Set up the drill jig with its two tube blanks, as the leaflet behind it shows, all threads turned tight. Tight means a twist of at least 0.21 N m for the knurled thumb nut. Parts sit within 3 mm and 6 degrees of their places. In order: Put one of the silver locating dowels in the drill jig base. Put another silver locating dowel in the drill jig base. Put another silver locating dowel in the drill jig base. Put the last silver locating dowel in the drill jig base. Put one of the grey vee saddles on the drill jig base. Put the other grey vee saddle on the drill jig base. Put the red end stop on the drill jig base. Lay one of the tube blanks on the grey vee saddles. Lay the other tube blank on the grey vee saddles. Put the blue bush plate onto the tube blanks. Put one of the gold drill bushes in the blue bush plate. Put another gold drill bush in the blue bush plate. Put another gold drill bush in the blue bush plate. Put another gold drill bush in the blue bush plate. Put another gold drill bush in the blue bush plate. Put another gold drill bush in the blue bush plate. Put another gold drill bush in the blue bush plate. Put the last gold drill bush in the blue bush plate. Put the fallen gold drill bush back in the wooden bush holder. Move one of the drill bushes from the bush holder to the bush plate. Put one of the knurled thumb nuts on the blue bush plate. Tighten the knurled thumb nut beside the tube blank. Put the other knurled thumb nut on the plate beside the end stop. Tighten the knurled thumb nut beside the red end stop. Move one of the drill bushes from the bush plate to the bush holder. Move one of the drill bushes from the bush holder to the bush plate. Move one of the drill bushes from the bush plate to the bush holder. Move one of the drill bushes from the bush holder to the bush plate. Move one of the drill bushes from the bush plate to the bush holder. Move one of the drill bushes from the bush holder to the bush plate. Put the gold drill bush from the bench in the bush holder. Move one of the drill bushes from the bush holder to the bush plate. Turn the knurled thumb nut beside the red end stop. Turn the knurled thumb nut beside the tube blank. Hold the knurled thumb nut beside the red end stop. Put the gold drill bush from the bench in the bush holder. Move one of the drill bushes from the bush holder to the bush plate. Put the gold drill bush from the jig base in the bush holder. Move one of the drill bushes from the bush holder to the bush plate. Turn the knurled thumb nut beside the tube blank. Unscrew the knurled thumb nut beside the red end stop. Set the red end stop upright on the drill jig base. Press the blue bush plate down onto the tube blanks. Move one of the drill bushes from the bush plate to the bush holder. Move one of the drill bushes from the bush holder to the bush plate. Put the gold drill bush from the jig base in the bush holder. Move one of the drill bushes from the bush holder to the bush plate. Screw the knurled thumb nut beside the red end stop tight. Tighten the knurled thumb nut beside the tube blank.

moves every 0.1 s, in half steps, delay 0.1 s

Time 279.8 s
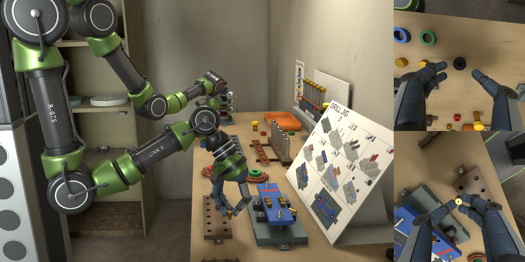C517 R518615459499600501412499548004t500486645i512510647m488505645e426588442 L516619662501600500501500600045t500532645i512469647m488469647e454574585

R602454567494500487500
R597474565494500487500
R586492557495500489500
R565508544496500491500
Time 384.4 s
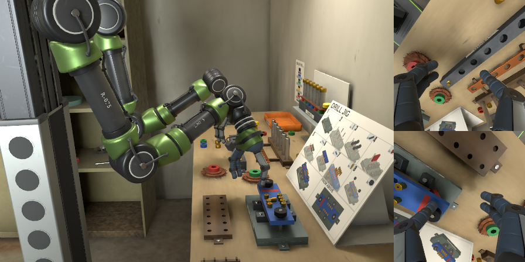C517 R535613499499600497437501577079t500451645i512547647m488547647e458583470 L529607584501600500575499566078t500548646i512453647m488453647e438588564

hold
Rt500505500
Rt500504500
Rt500503500
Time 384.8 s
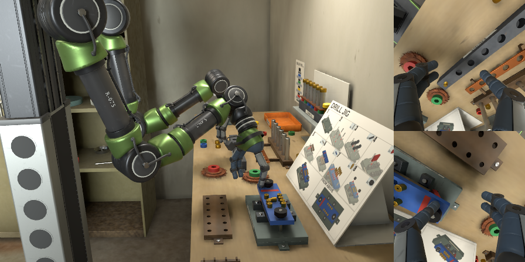C517 R535614499498600496440502580078t500453646i512549647m488549647e457584469 L530609586500600500575500566078t500548646i512453647m488453647e439588564

R504500509
R503500507503492501500t500502500
R503498505t500501500
R502498504
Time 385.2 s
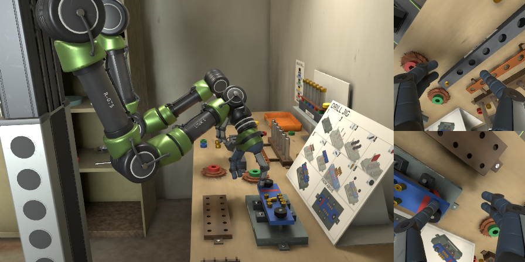C517 R535614499499600496438502578079t500453646i512549647m488549647e457584469 L530608585500600500575500566078t500548646i512453647m488453647e439588564

R499498503t500501500
R498498501t500500499
R497498499t500499500
R497496499t500498500i500502500m500502500
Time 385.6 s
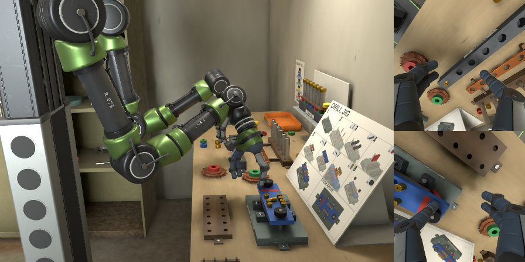C517 R534614499498600497437502578080t500452645i512549647m488549647e456584469 L530608585500600500575500566078t500548646i512453647m488453647e439588564

R489480492502496499500t500488501i500510500m500510500
R479458483505494497500t500480500i500518500m500518500
R476442454510490493500t500473498i500517500m500517500
R480438419516488488500t500482499i500514500m500514500
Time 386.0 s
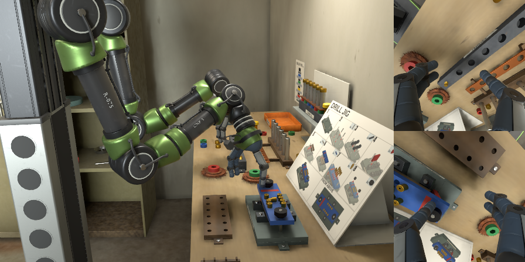C517 R533612498499600498436501577101t500441646i512559647m488559647e455584468 L530609585500600500575500566078t500548646i512453647m488453647e438588564

R492452398518486487500t500492499i500509499m500509499
R504468392520486486500
R510484409516488488500t500502501
R512494428513490490500
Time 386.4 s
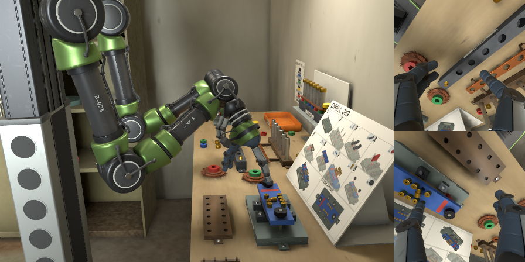C517 R532604486505600507431498572126t500424645i512573647m488573647e448587460 L530608585500600500575500566078t500548646i512453647m488453647e438588564

R509500454
hold
hold
hold
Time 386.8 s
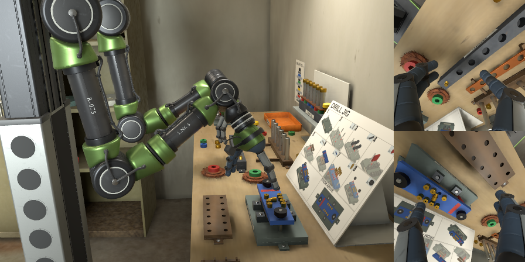C517 R533603477508599513428497569126t500425646i512574646m488574646e444587457 L530608585500600500575500566078t500548646i512453647m488453647e438588564

hold
R497510499
R497520499
R496530502500502500500
R496532502
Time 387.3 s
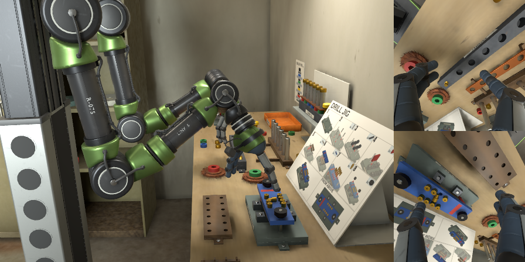C517 R533604476509599513428497569126t500425646i512574646m488574646e443588456 L530608585500600500575500566078t500548646i512453647m488453647e438588564

R496530502
R497524499
R499520498
R499516498
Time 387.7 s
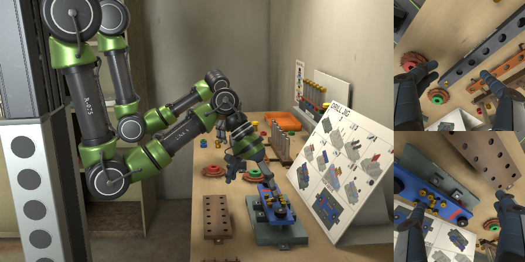C517 R533609477509599513428497570126t500425646i512574646m488574646e441588456 L530608585500600500575500566078t500548646i512453647m488453647e438588564

R497516499
R498516501
R498512501
hold
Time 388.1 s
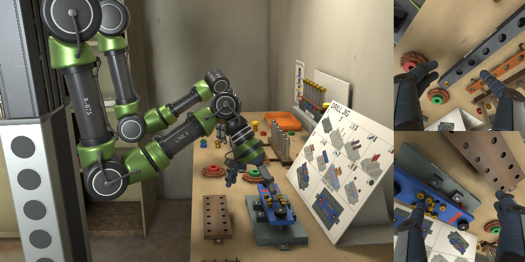C517 R533612477509599513428497570126t500425646i512574646m488574646e440588455 L530608585500600500575500566078t500548646i512453647m488453647e438588564

hold
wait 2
R498498501
R498498505
R498498510
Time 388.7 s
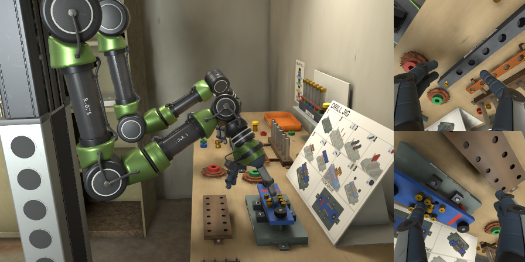C517 R533613477509599513428497570126t500425646i512574646m488574646e440588455 L530608585500600500575500566078t500548646i512453647m488453647e438588564

R498500514
R499500516
R499500516
R499498516
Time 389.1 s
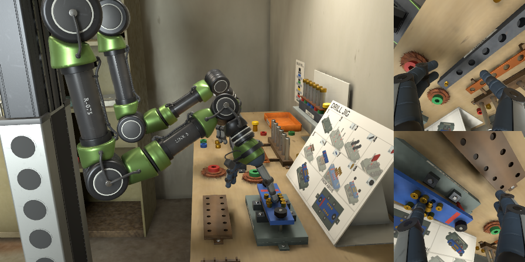C517 R533613479509599513428497570126t500425646i512574646m488574646e440588455 L530608585500600500575500566078t500548646i512453647m488453647e438588564

R498498514
R498498514
R498498514
R499498516
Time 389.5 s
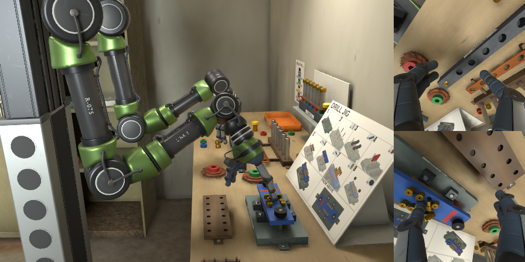C517 R533613481509599512428497570126t500425646i512574646m488574646e441588456 L530608585500600500575500566078t500548646i512453647m488453647e438588564

R499498516
R497500517
R496500515
R496500515
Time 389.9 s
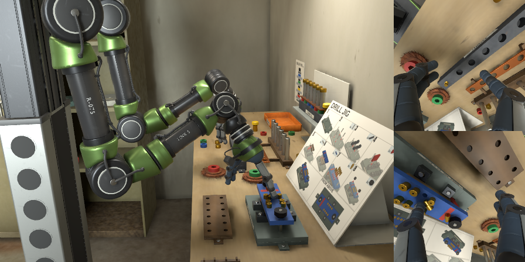C517 R534613483509599512428498570126t500424646i512574646m488574646e442588457 L530608585500600500575500566078t500548646i512453647m488453647e438588564

R496500515500502500500t500501500
R496500515
R497500517
R499498516t500503501
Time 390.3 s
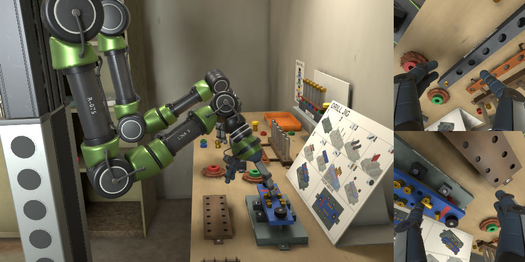C517 R533613486509599512429498570126t500423644i512574646m488574646e442588457 L530608585500600500575500566078t500548646i512453647m488453647e438588564

R499498516t500504501
R497498512t500504501
Rt500503501
Rt500502501
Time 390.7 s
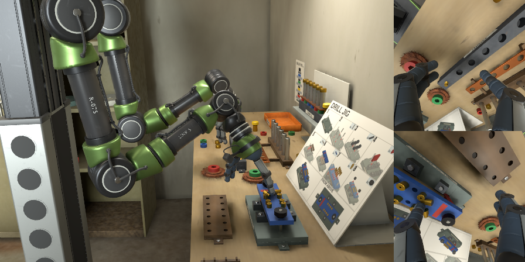C517 R533613489509599512429498570126t500425645i512574646m488574646e443587458 L530609585500600500575500566078t500548646i512453647m488453647e438588564

Rt500501501
Rt500501501
hold
Rt500500501
